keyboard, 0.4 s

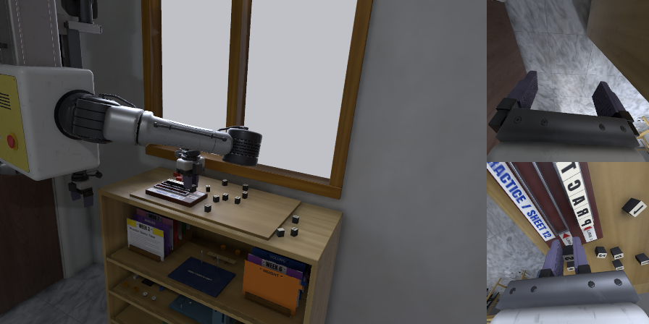R -173 445 1120, 1 100 0, 66 -1 75, 19. L -693 632 1317, 0 100 0, 82 0 -58, 94. Base. Camera 1326, 2 29 96, 100 -6 0

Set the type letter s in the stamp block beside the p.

R> a30 f10 w13 q11 x19
